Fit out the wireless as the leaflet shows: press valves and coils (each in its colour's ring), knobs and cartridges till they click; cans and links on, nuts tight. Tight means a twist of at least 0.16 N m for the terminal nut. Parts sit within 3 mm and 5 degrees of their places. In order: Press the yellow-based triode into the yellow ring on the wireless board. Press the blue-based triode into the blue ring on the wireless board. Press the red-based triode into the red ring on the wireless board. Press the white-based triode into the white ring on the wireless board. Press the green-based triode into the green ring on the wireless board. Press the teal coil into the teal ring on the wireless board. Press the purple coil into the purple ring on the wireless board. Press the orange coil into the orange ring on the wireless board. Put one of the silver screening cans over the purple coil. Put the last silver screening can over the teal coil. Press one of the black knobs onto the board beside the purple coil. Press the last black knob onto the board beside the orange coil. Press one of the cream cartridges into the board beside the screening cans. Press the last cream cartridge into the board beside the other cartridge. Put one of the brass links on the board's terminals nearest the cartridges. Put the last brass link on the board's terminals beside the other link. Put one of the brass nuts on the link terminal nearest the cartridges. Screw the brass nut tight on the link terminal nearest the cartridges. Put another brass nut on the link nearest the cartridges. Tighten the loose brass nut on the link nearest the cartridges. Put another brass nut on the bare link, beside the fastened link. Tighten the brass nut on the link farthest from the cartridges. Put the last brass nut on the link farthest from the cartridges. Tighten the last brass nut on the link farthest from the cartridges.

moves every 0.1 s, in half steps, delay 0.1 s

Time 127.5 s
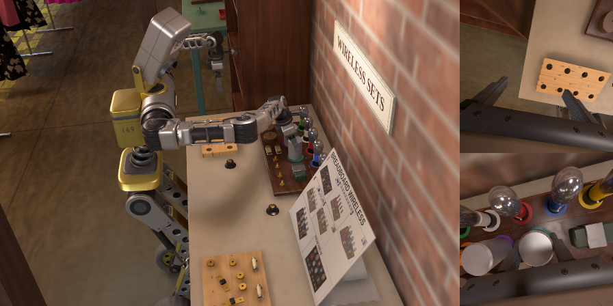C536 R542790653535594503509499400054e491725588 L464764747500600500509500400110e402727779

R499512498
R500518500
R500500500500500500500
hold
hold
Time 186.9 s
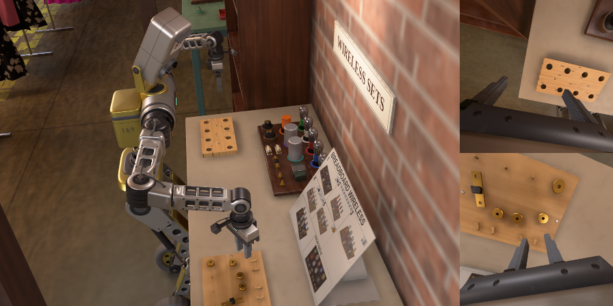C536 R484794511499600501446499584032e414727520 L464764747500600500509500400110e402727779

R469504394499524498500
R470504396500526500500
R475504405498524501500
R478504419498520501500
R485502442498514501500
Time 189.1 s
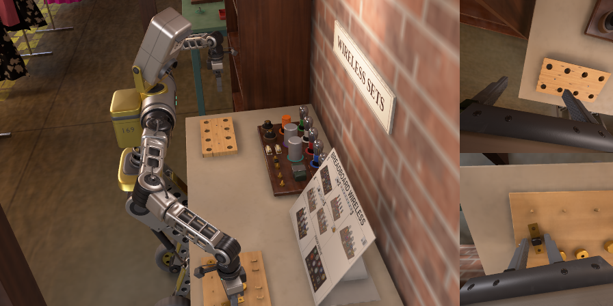C536 R476806479500600500470500596032e420728520 L464764747500600500509500400110e402727779

hold
hold
hold
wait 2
R501484502
R503468510
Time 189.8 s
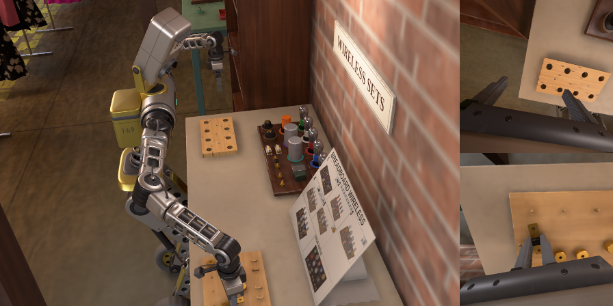C536 R476805479500600500470500596017e420728520 L464764747500600500509500400110e402727779

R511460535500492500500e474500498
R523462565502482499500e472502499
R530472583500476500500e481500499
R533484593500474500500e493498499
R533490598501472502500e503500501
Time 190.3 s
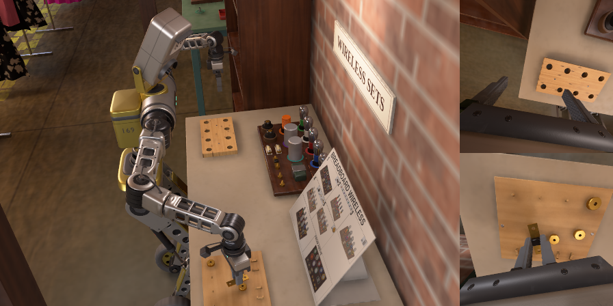C536 R482796497501600499455501589017e414727520 L464764747500600500509500400110e402727779

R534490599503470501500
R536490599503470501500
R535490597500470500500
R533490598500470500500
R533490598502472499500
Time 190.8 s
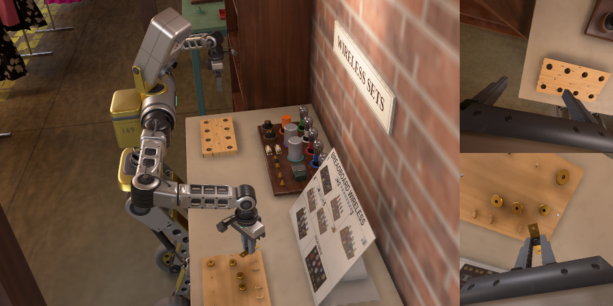C536 R492793525500600500431501573017e420728520 L464764747500600500509500400110e402727779

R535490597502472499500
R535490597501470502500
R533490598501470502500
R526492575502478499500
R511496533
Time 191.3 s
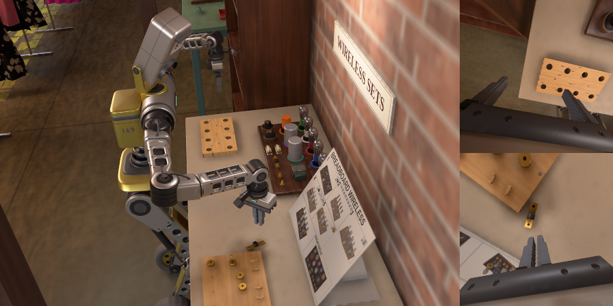C536 R501791550500600500415500553006e434729521 L464764747500600500509500400110e402727779

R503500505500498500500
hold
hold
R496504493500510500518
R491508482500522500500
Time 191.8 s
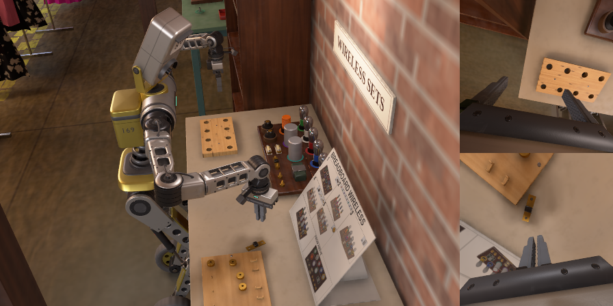C536 R500791550500600500417500556006e434729522 L464764747500600500509500400110e402727779

R485516467500540500500
R481522456500556500500
R479524457500556500500
R482520462500548500500
R488514473500534500500
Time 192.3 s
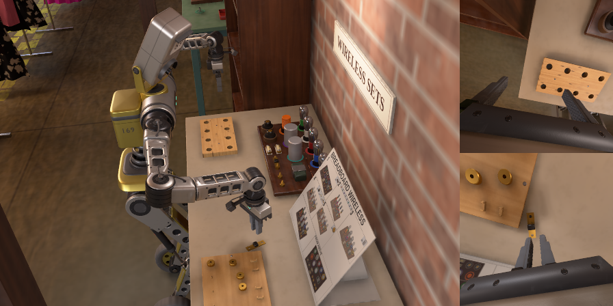C536 R495797539500600500451500587024e427728520 L464764747500600500509500400110e402727779

R493508483500522500500
hold
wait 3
R500500500
hold
hold
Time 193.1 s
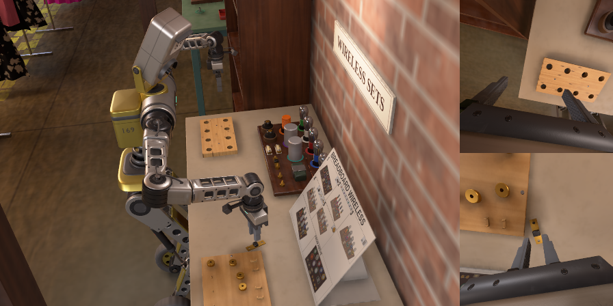C536 R495797538500600500457500590024e426728520 L464764747500600500509500400110e402727779

R500510500500498500500
R500524500498496501500
R501538502498496501500
R503544501
R500536500
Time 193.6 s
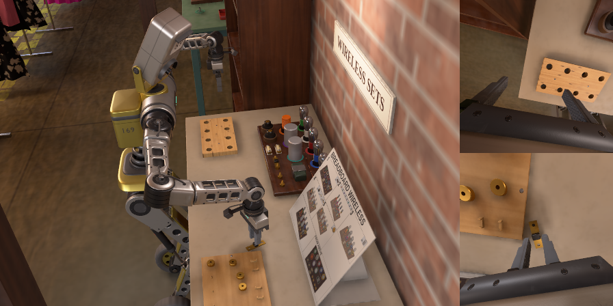C536 R495805538499600499455500589024e429729520 L464764747500600500509500400110e402727779

R500522500
R500510500
R500504500
hold
hold
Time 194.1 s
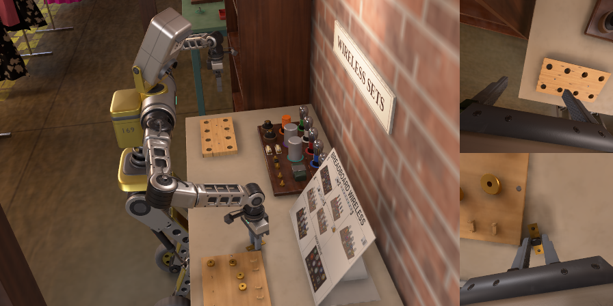C536 R495808538500600500455500589024e429730521 L464764747500600500509500400110e402727779

R500498500500500500484
hold
hold
hold
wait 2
R500486500
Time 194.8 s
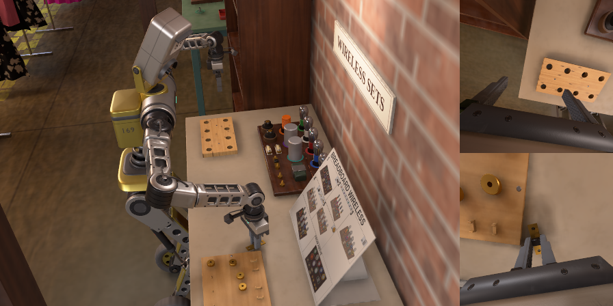C536 R495808538500600500455500589017e429730521 L464764747500600500509500400110e402727779

R503470505500498500500
R512458532500488500500
R522454559500476500500
R530462579500466500500
R533474589500458500500
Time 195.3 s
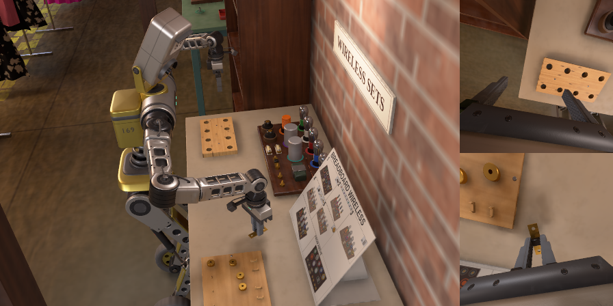C536 R499798549500600499440500580017e434730521 L464764747500600500509500400110e402727779

R533480593500456500500
R534482595501456502500e571502523
R536480594503456501500
R535480592502456499500
R533482593500456500500
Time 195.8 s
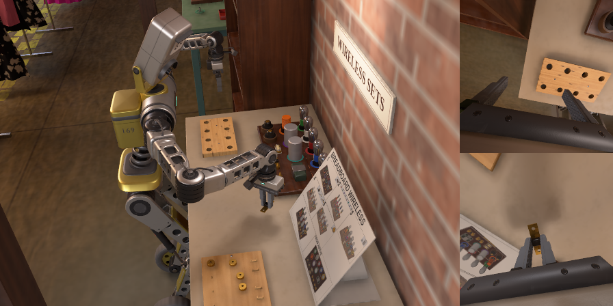C536 R510792578500600500410500544017e454732529 L464764747500600500509500400110e402728779

R535480592500456500500
R535480592500456500500
R533480593500456500500
R533480593502456499500
R533486589502458499500
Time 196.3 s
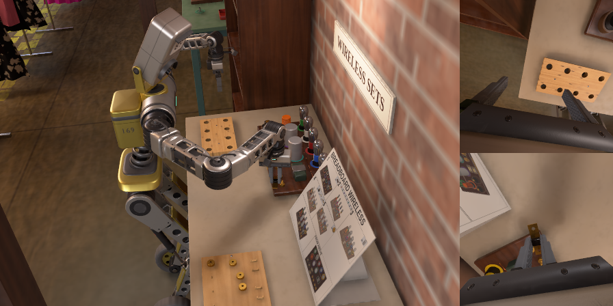C536 R518787601500600500400500507017e473732545 L464764747500600500509500400110e402728779

R528506574501470497500
R519526553499482498500
R510532527500492500500
R504526507
R500514500
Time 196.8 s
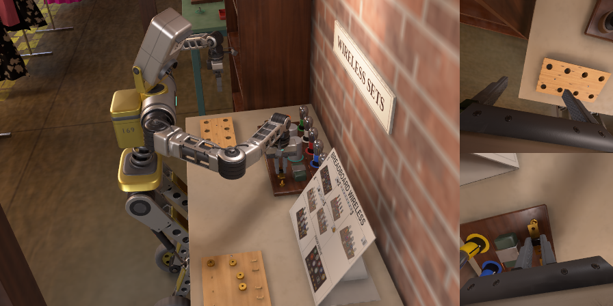C536 R523792613500600499400500491017e480734555 L464764747500600500509500400110e402728779

R500504500
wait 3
R500502500
R500504500
R500506500e500496500
R500510500e500498500
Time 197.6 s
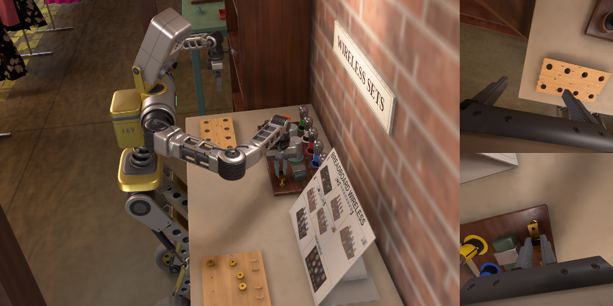C536 R523793613500600500400500491017e480734555 L464764747500600500509500400110e402727779

R500510500e500500500
R500512500
R502510499
R500512500
R500512500
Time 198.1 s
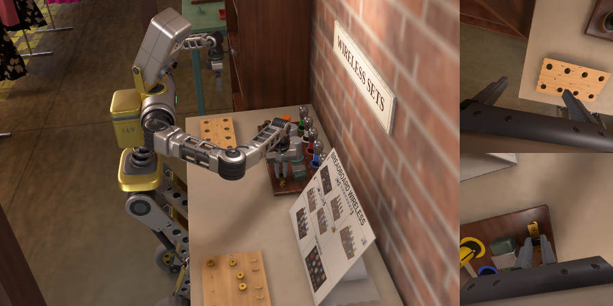C536 R523796613500600500400500491017e480735555 L464764747500600500509500400110e402727779

R500512500
R500510500
R500510500
R500510500
R500500500
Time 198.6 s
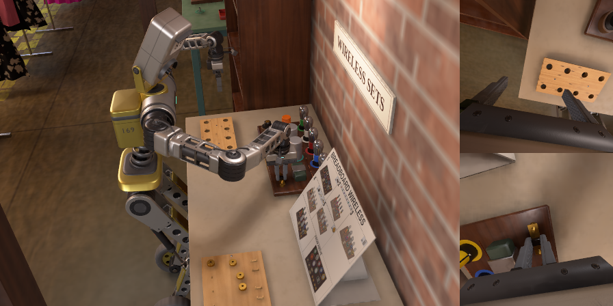C536 R523798613500600500400500491017e480736556 L464764747500600500509500400110e402727779

hold
hold
hold
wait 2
R500500500500500500511
hold
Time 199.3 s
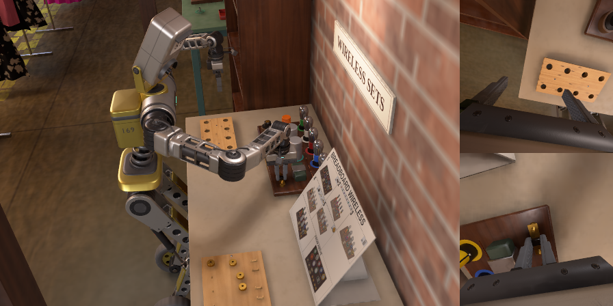C536 R523798613500600500400500491020e480736555 L464764747500600500509500400110e402727779

hold
hold
R500496500
R500482500
R497466495500500500510
R481456472
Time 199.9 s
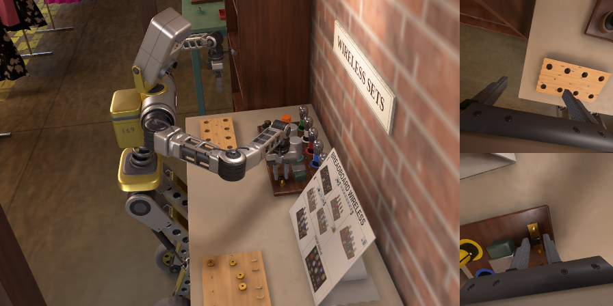C536 R523795613500600500400500491037e480735555 L464764747500600500509500400110e402727779

R462460445
R450478427
R442498415
R440508412
R440508412
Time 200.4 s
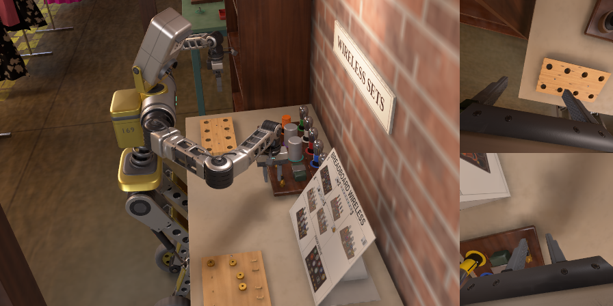C536 R509790593501600500400501491038e464732536 L464764747500600500509500400110e402727779

R440506412
R439506410
R437508411
R438506413
R440506412
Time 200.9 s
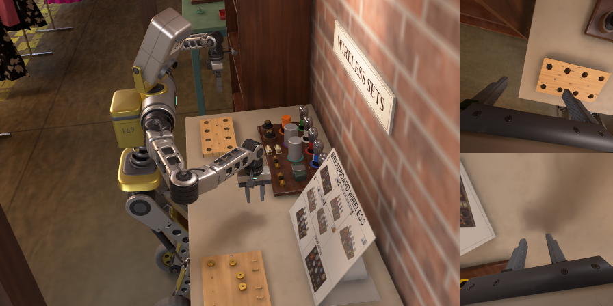C536 R492792568501600500400501491038e437730522 L464764747500600500509500400110e402727779

R440506412
R440506412
R440506412e402486498
R440506412e404488506
R440506412e413490512
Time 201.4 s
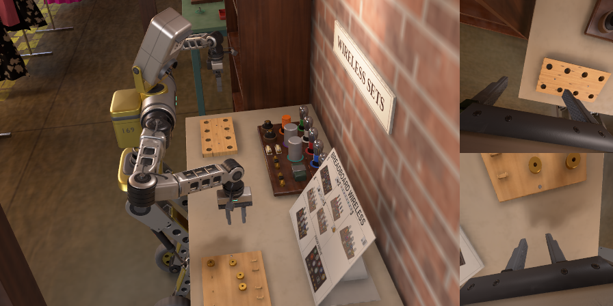C536 R475793543501600500400501491038e408725520 L464764747500600500509500400110e402728779

R440508412e418488516
R441506414e429486519
R446506422e444492518
R455504436
R469504455
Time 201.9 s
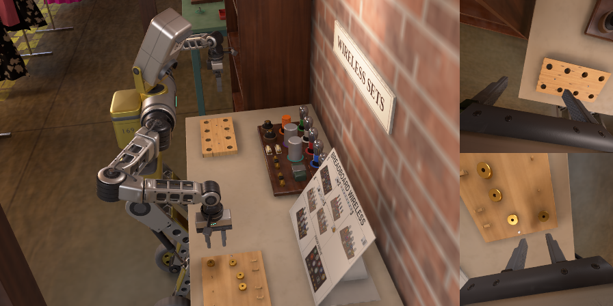C536 R460795521500600500400500491038e390723525 L464764747500600500509500400110e402727779

R482502474
R491500487
R498500496
hold
hold
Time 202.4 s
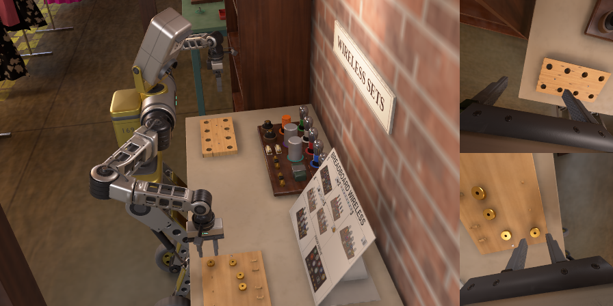C536 R458795518500600499400500491038e388722526 L464764747500600500509500400110e402727779

hold
R502510499
R504522500503500501500
R504536500
R504542498
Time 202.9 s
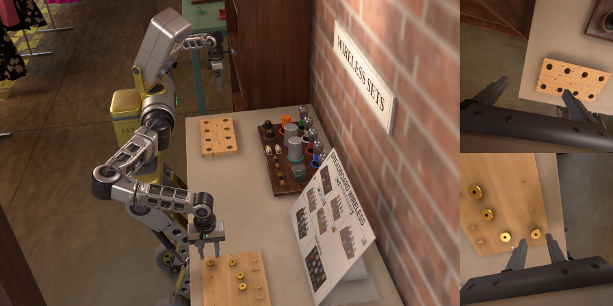C536 R458800518500600501400500491038e390722525 L464764747500600500509500400110e402727779

R502534499
R500522500
hold
R500502500
R500500500e494508501
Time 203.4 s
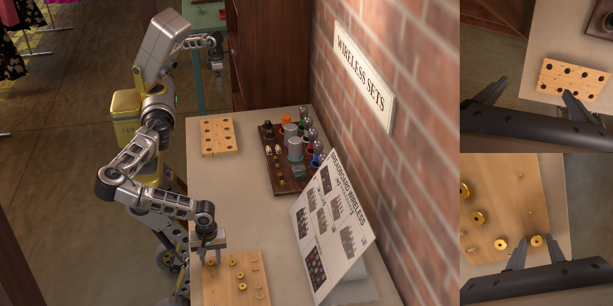C536 R459805518500600501400500491038e392723524 L464764747500600500509500400110e402727779

R500500500500500500477
hold
hold
hold
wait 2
R503484501
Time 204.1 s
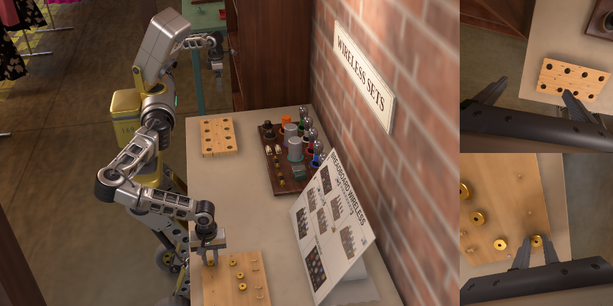C536 R458805518500600500400500491024e392724524 L464764747500600500509500400110e402727779

R504468507500498500500
R516454530499488498500
R527452556500478500500
R537466578500468500500
R543484590500458500500e546510485
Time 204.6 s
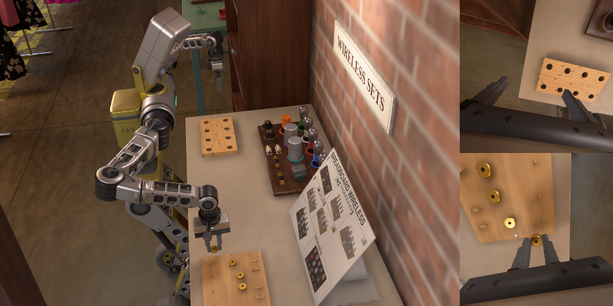C536 R464795529500600500403500476024e394723523 L464764747500600500509500400110e402727779

R545490594500454500500e561514483
R545492594501454502500e570514483
R545492594501456502500
R546490596500456500500
R546490596502454499500
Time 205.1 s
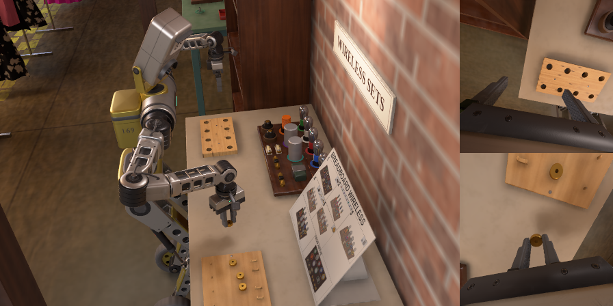C536 R478792558500600500425499433024e415727520 L464764747500600500509500400110e402728779

R545492594502454499500
R545492594500454500500
R545490594500454500500
R546490596502456499500e608508533
R546490596502456499500
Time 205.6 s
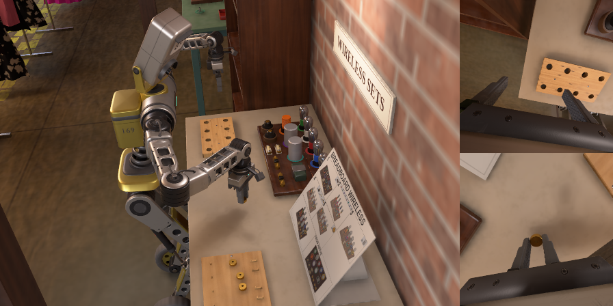C536 R490789584500600500461500408022e445731525 L464764747500600500509500400110e402728779

R545490594500454500500
R545492594500454500500
R546492596502456499500
R546490596502456499500
R545490594500454500490
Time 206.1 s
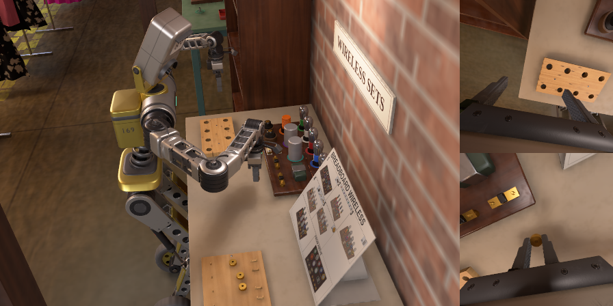C536 R502787608499600500500500400022e471732543 L464764747500600500509500400110e402727779

R545490594500454500500e566490583
R545490594502456499500e558492589
R545490594502456499500e550498591
R543494595502454499500e543498595
R544496592501456497500
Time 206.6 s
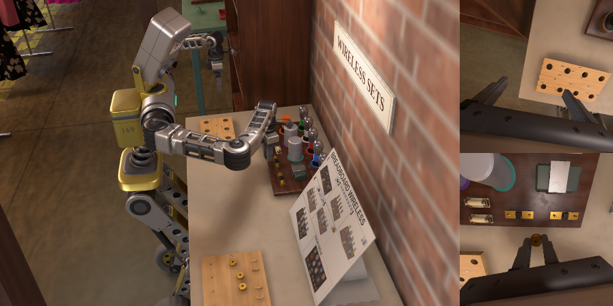C536 R514785635499600500543500409022e487731568 L464764747500600500509500400110e402727779

R537512575501468497500
R526532554500480500500
R515536528500490500500
R505528509
R502514499
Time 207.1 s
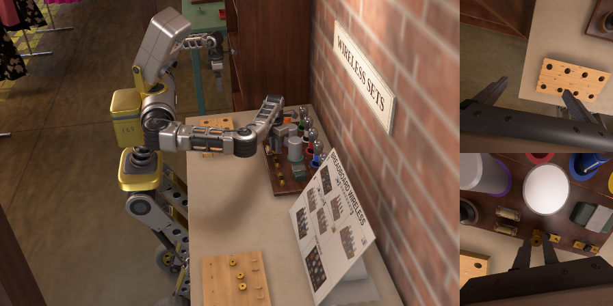C536 R520791647499600499558500419022e490734582 L464764747500600500509500400110e402727779

hold
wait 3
R499502498
R498502496502500499500
R498504496
R499508498
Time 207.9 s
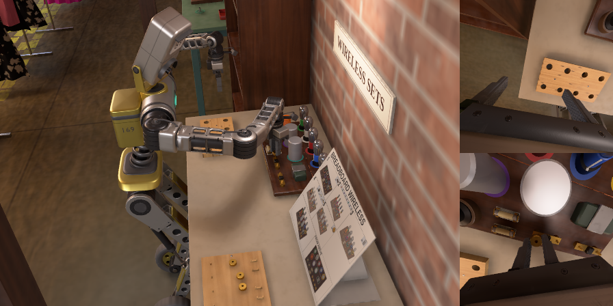C536 R520792647500600500558500418022e490734581 L464764747500600500509500400110e402727779

R500510500
R500510500
R500510500
R500512500
R500512500
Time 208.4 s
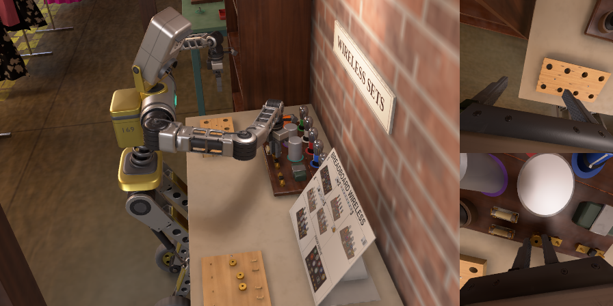C536 R520795647500600500558500418022e490736581 L464764747500600500509500400110e402727779

R500512500
R500512500
R502514499
R500500500
hold
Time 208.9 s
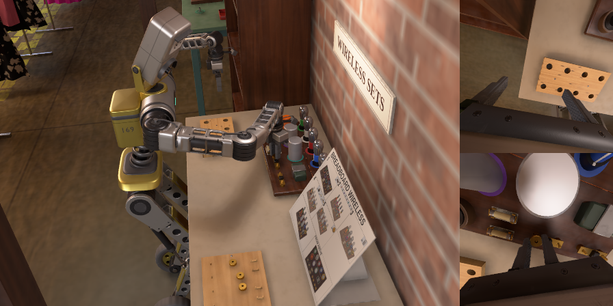C536 R520796647500600500558500418022e490736581 L464764747500600500509500400110e402727779

hold
R502500499
hold
hold
R500500500500500500510
R500500500500500500508
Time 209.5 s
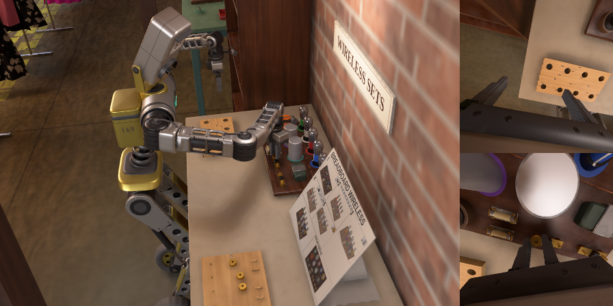C536 R520796647500600500558500418022e490736581 L464764747500600500509500400110e402727779

hold
hold
R499502498496500500500
R501502497488500499500
R502502499484500499490
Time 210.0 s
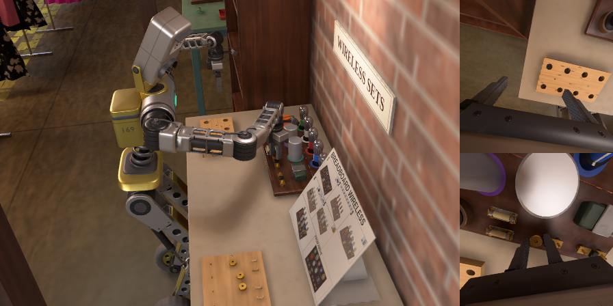C536 R520796647500600495558496419023e490736583 L464764747500600500509500400110e402727779

R500500500490500498500
R502502499496514497495
R502502499500556496500
R502502499500594491500
R502502499500608491500
